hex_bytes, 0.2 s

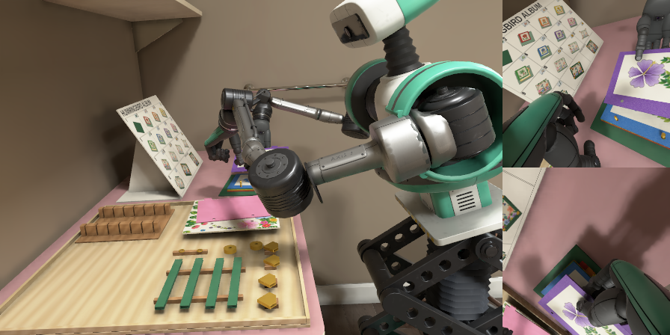R -19 304 1316, -12 27 -96, -13 95 28, 0, tips 16 39 124, 21 51 126, 3 48 125, -12 46 121, -27 47 108. L -72 288 1115, 14 98 14, 68 1 -74, 18, tips 17 -24 106, 17 -71 108, 6 -43 74, -10 -40 66, -21 -39 59. Base. Camera 385, -2 26 97, 100 7 0

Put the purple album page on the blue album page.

8048368BB7B383C7D2FF9800800800800800800800800800800800800800800800800800800800800800CF8800800800800800800800800800800800800800800800800800800
